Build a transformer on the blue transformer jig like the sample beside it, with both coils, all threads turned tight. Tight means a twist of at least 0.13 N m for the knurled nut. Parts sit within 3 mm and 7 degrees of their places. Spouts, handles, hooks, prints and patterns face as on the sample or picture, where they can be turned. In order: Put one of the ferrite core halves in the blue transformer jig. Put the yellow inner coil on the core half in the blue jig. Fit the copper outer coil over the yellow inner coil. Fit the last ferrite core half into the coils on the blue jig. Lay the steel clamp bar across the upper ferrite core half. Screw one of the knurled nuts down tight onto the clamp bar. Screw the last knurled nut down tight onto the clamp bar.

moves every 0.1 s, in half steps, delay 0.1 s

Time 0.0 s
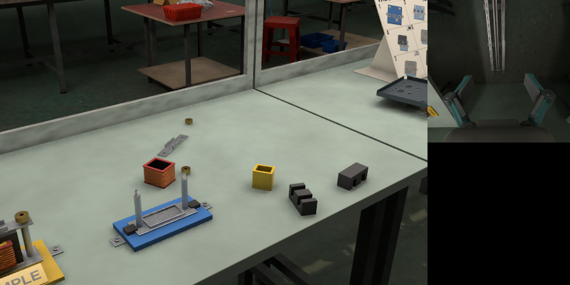C526 R628557333500600500558500419096e646509347

hold
B503500498
B509500491
B519500482
B530500472
B540501463
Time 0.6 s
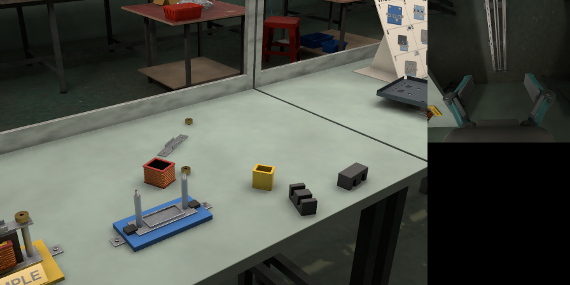C526 R620557335500600500556500417096e641509348

B548502456
B556504449
B562507444
B566510439
B569512437
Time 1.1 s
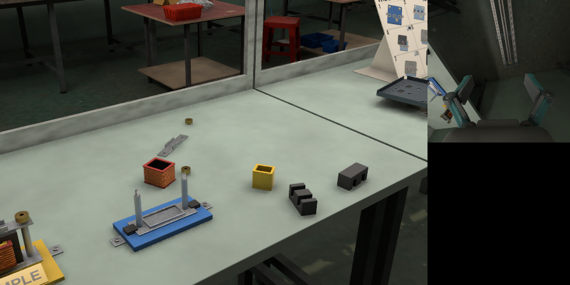C526 R580557347500600500540500409096e606509357

B570516435
B569520435
B566522437
B561524440
B555525444
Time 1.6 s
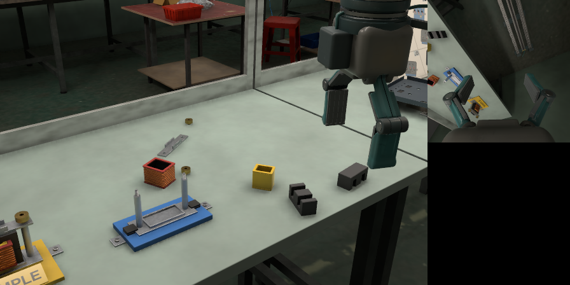C526 R536557367500600500518500402096e562509371

B549524450
B541522457
B533519464
B524515473
B516511482
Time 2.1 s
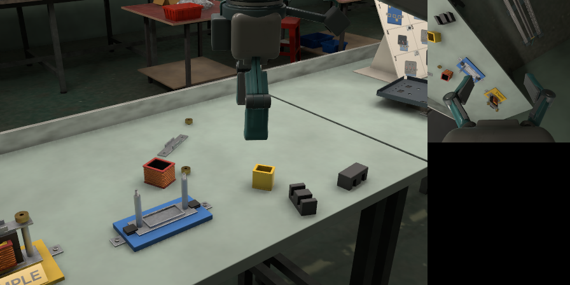C526 R511557383500600500502500400096e536509384

B507505492
hold
hold
hold
hold
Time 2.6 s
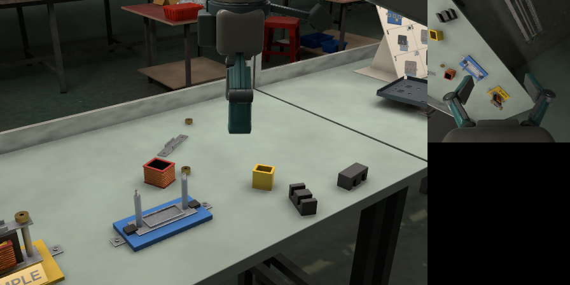C526 R508557385500600500500500400096e531509386

hold
hold
R507510510500504500500
R516522524500510500460
R530540546500522500460
R543556565500536500460
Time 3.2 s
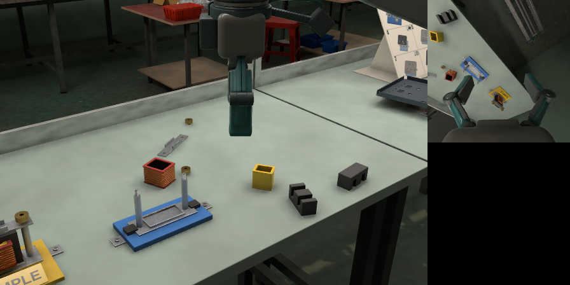C526 R509559387500600500498500400096e532510387

R553570580500550500460
R560578590500560500460
R563582596500570500472
R565584597500576500500
R565584597500582500500
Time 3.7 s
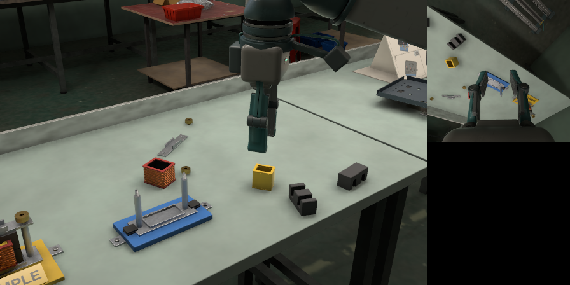C526 R520572403500600500463500407045e542522400

R565584597500584500500
R565584597501584499500
R563584596501582499500
R565586594501578499500
R562588591501574501500
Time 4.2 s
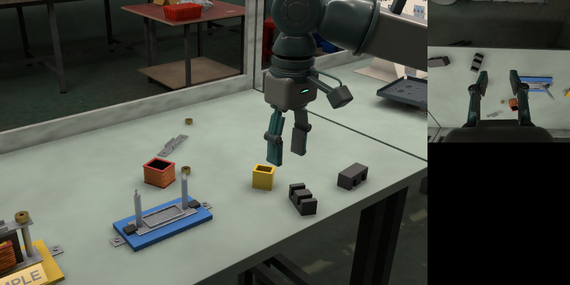C526 R532589421500600500420500440045e554537416

R559592586501564501500
R552590576501554501500
R537580556500538500500
R523566534501526499500
R511542517
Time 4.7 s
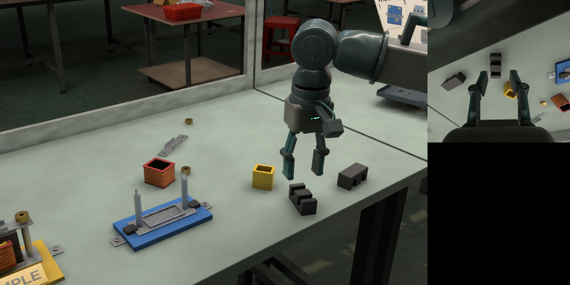C526 R542605436500600500403500475045e565551429

hold
hold
R500502500500500500500
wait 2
R500510500
R500522500
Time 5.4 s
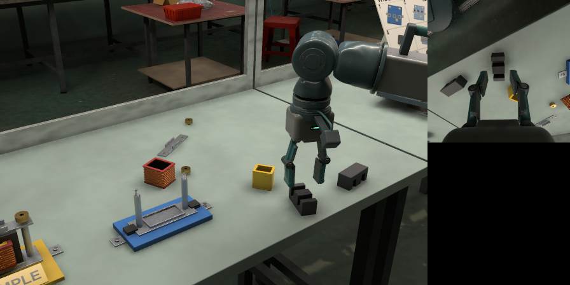C526 R543609437500600500402500479045e566556430

R500538500
R500550500
R500550500
R500542500
R500528500
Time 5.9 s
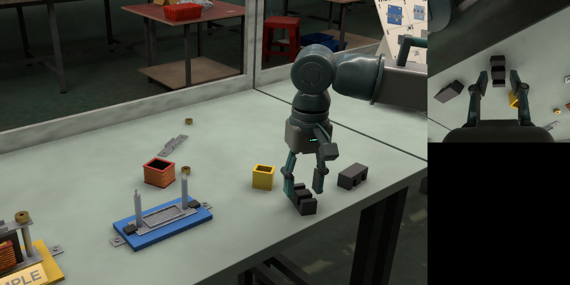C526 R543616437500600500402500479045e566561430

hold
hold
R500502500500500500460
R500500500500500500460
R500500500500500500460
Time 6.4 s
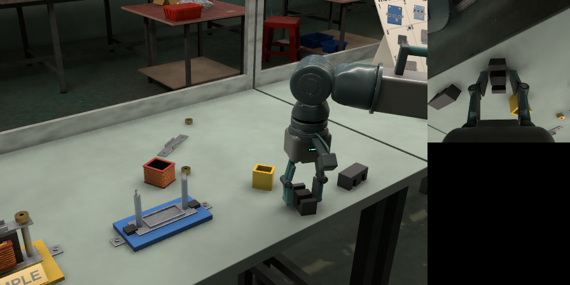C526 R543620437500600500402500479045e566564430

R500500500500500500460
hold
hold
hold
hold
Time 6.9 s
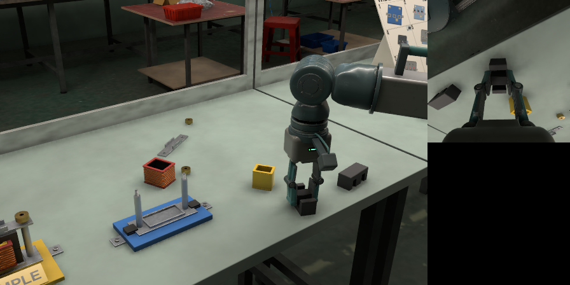C526 R543620437500600500402500479029e566564430

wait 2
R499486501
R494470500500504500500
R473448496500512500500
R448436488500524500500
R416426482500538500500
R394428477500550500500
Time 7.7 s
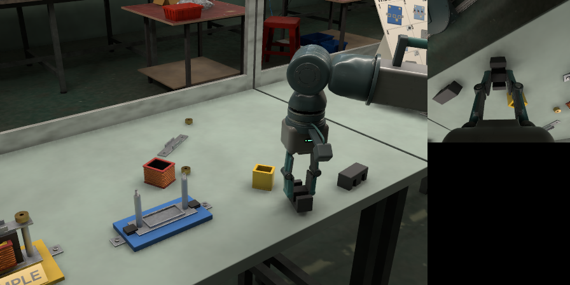C526 R540614437500600500401500483029e564559430

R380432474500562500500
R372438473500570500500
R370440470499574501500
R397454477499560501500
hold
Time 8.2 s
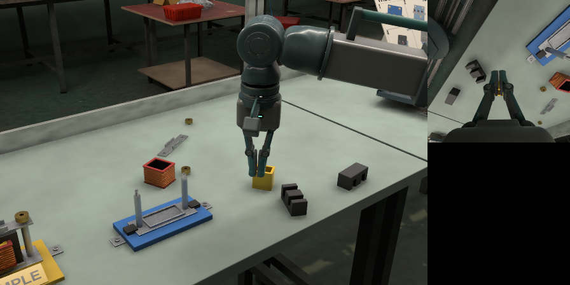C526 R518601432501600500403500523000e542548427

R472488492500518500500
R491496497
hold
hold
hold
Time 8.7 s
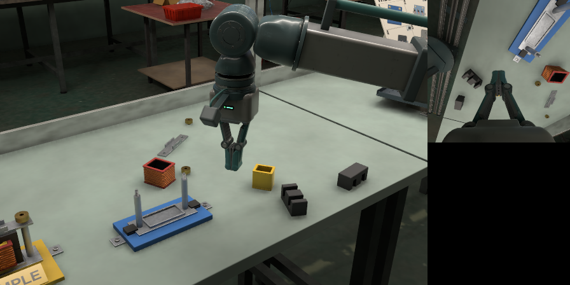C526 R510597430500600500408500539000e534545425

R516502504500494500500
R533506507500488500540
R555510512500476500540
R572514518500466500540
R579516519500458500538
R579518519500454500500
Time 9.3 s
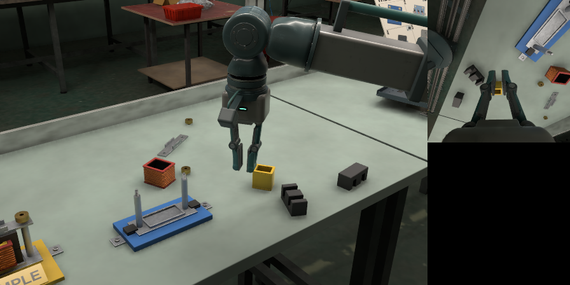C526 R516599432500600500404500530019e540546426

R578518518500452500500
R577522519500452500500
R578528518500454500500
R575536518500456500500
R557544514500466500500
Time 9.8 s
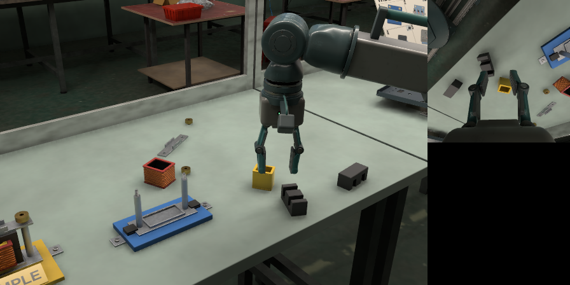C526 R531602435500600500400500499045e555550429

R538544509500478500500
R518534504500488500500
hold
hold
R500502500
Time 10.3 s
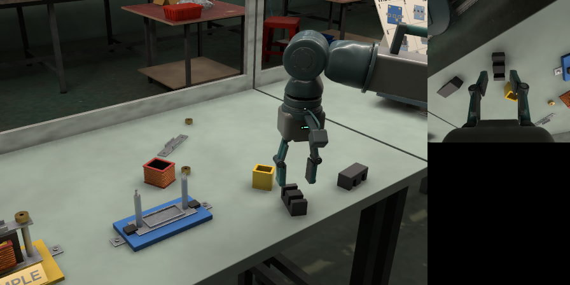C526 R539609437500600500401500483045e563556430

hold
hold
R499520499
R497538500
R497556500
R497558500
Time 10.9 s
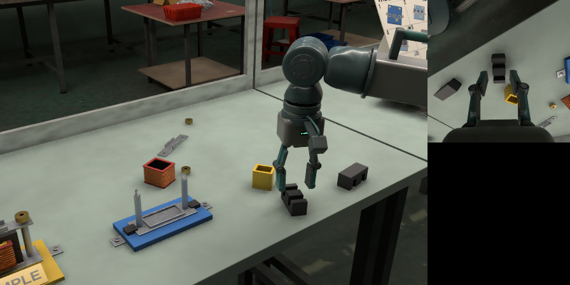C526 R539613437500600500401500483045e563558430

R500544500
hold
R500510500
R500504500500502500460
R500502500500502500460
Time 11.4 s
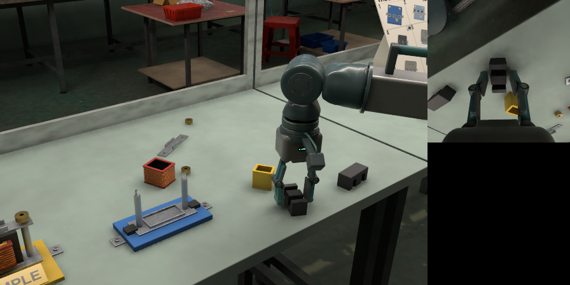C526 R539619437500600500401500483045e563564430

R500500500500500500460
hold
R500500500500500500463
hold
hold
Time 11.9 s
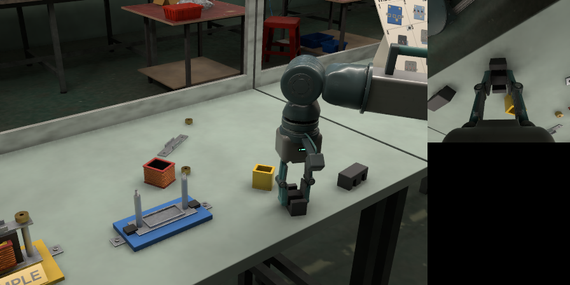C526 R539620437500600500401500483029e563564430

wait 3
R499484499
R491466497500504500500
R467444493500516500500
R440430486500528500500
R408420480500546500500
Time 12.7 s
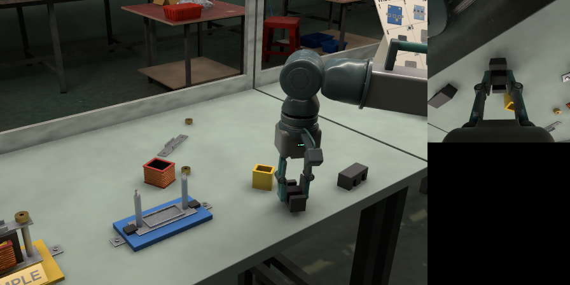C526 R537616437500600500401500486029e561561430

R385420474500558500500
R371422472500570500500
R364428470500578500500
R361430470500582500500
R360434469500584500500
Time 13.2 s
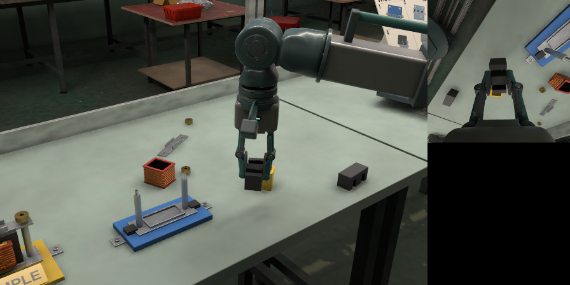C526 R517602432500600500403500523029e541549427

R358438468500582500500
R358446468500578500500
R367464467499568501500
R381488473499554501500
R414524480499540501500
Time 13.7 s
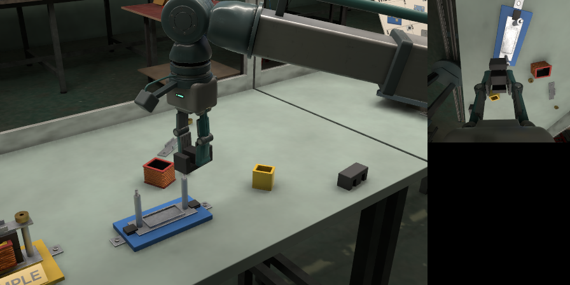C526 R490591426501600500427500569029e514538422

R445556488501526501500
R473592493
R489612497
R497608500500502500500
R500588500
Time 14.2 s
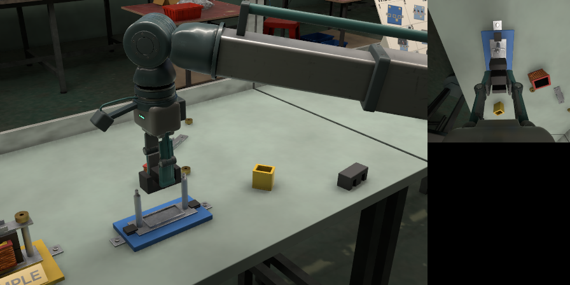C526 R478602424500600500441500581029e503548420

R501554501
hold
hold
R500500500
hold
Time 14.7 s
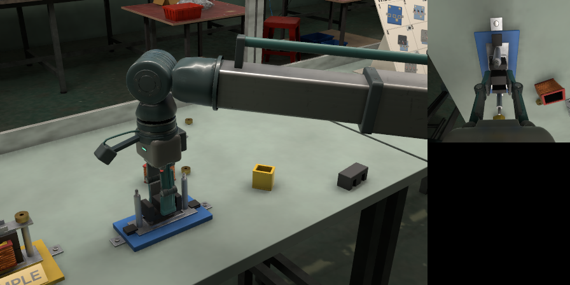C526 R478613424500600500442500581029e503558420

hold
R500500500
R503504500
R503506500
R503508500
R500508500
R500510500
